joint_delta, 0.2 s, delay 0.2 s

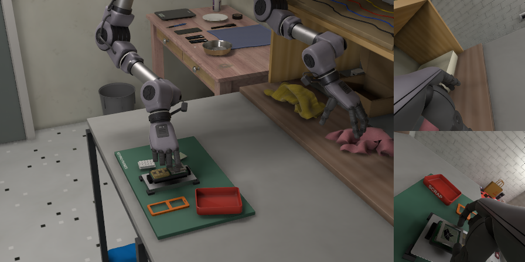R joints -18 18 92 -9 -42 45, 368 -429 55, 3 -1 -100, 88 -48 3, 19, tips 14 23 109, 23 69 110, 5 45 65, -12 42 58, -28 39 52. L joints 33 -17 52 153 51 -157, 642 -2 141, 1 -1 -100, -99 -14 -1, 96, tips 15 12 123, 26 -105 124, 5 -106 125, -16 -106 122, -40 -102 103. Torso joints 791. Base. Camera 1384 -1250 890, -65 59 -48, 68 74 -1

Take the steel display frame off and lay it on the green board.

R497503518505485498481t504522491i499479489m500500499r500501499l500501499 B500500500
